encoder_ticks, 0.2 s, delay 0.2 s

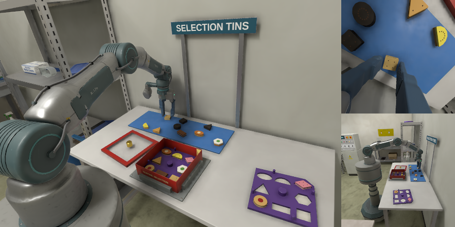R joints -1 72 50 6 59 -8, 768 30 39, -2 9 -100, -10 99 9, 39. Torso joints 231. Base. Camera -177 -444 611, 80 37 -48, 36 -93 -11
2040,2863,2614,2114,2723,1957,39,231,0,0,2048

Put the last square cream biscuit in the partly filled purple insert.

2040,2879,2607,2115,2714,1958,39,231,0,0,2048
